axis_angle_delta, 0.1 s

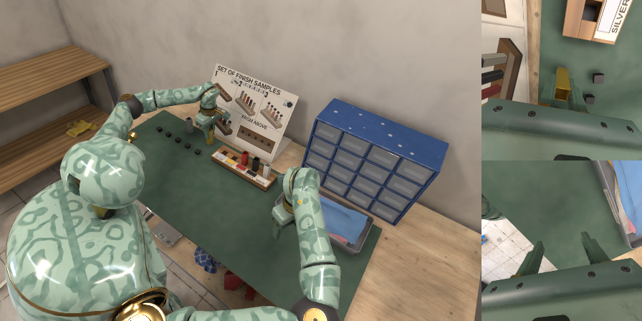R 505 -162 162, -1 0 -100, 100 0 -1, 66. L 554 416 68, 0 0 -100, -95 -30 0, 20. Base. Camera 137 -433 884, 40 57 -72, 85 -53 5

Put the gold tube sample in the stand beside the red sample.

right position: 0.0 0.0 0.0
left position: 0.1 0.0 1.0; gripper: 1.4
base: 0.0 0.0 0.0
